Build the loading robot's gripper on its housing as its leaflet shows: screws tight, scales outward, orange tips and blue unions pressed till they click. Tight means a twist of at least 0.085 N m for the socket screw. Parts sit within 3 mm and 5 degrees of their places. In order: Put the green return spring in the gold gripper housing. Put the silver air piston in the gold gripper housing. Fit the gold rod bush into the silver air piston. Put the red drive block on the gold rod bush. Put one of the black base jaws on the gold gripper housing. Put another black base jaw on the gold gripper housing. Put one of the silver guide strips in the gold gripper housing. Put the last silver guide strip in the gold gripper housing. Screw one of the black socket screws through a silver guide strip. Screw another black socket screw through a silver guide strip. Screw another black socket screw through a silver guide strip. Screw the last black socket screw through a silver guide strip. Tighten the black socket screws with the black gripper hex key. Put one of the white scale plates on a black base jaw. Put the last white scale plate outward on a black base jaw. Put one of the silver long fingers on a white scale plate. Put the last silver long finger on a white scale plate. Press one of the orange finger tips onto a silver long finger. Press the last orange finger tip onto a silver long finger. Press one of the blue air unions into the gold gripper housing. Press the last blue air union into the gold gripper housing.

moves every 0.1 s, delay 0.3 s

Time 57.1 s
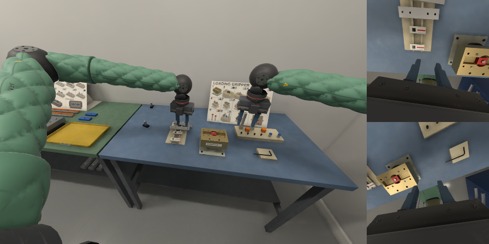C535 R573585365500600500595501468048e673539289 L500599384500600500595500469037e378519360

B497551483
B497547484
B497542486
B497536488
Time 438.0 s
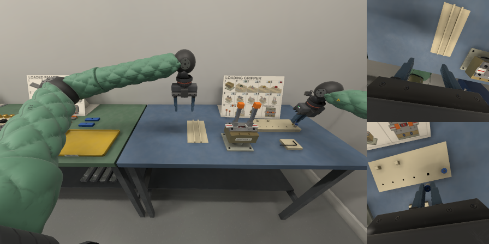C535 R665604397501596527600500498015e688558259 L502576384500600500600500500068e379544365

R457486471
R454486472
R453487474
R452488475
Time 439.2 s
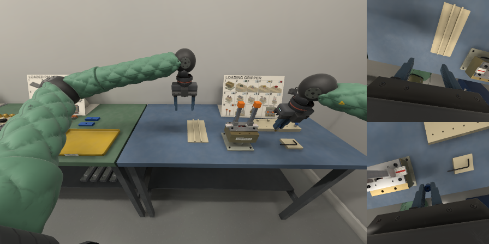C535 R608588363501596527600500498015e690551253 L502575384500600500600500500068e380544366

R448497499
R451500507
R460503514
R475505513
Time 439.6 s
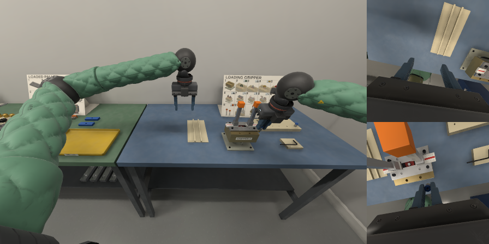C535 R585586360501596527600500498015e685548268 L502575384500600500600500500068e380544366

R489506509
hold
R500500500
R500498499
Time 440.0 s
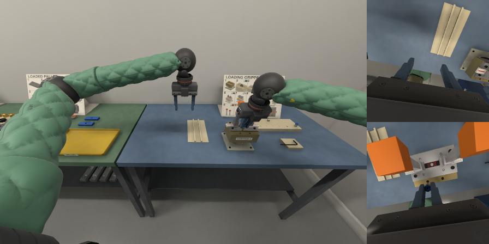C535 R572587365501597526600500498015e677548284 L502575384500600500600500500068e380544366

hold
hold
hold
hold
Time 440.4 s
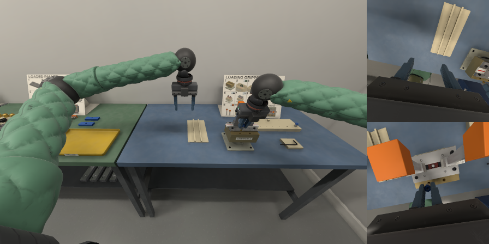C535 R571588366500596527600500498015e676549286 L502575384500600500600500500068e380543366

hold
hold
hold
R500499499
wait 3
R500506499507500499500e502504497
R500512499513500499500
R500509499509500499500
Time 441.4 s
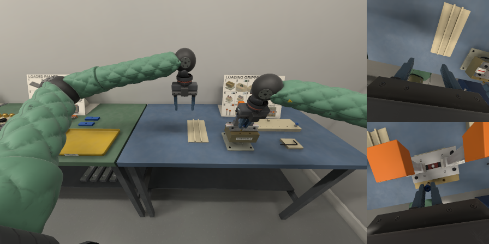C535 R571589366500596526600500498015e677549285 L502575384500600500600500500068e380544366

R500506499
R499502498501500500500
R499500497499500500500
R500501499493500500500
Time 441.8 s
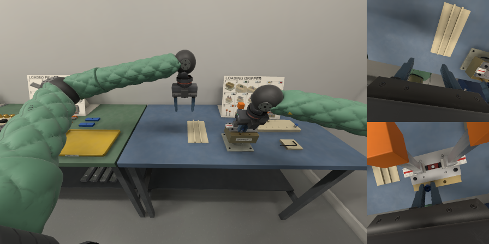C535 R571594366502593538600499498015e678552283 L502577384500600500600500500068e380544366

R500501501488500500500
R500500501492500500500
R500500501497500500500
hold
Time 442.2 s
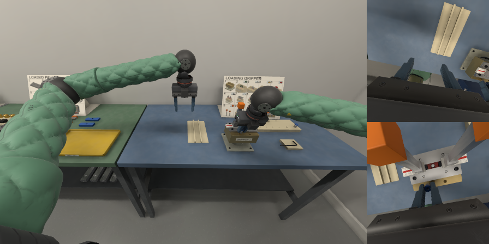C535 R571595366502594534600499498015e678552284 L502576384500600500600500500068e380544366

hold
hold
hold
R500502500
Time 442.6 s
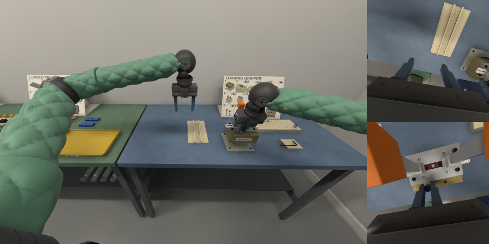C535 R571595366501596526600499498015e677552285 L502576384500600500600500500068e380544366

R500505499
R500506499
R500505499
R500506499
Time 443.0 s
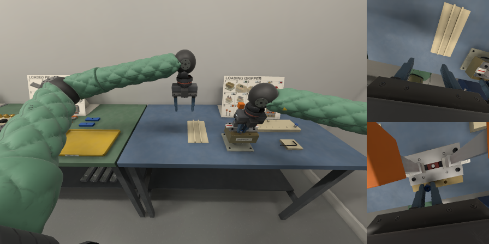C535 R571596367501596526600499498015e677552286 L502576384500600500600500500068e380544366

R500507499
hold
hold
R500502499
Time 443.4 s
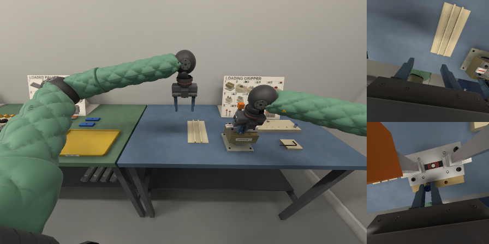C535 R571597367501596527600499498015e677553286 L502577384500600500600500500068e380544366

R500498499
R500497499
hold
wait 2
R500496499500500500511
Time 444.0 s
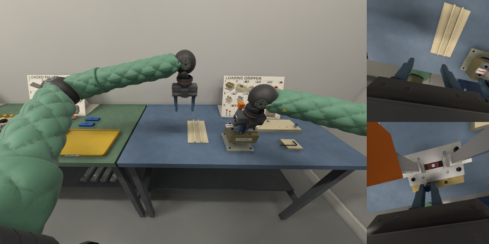C535 R571597366501596527600499498015e677553285 L502577384500600500600500500068e380544366

hold
hold
hold
hold
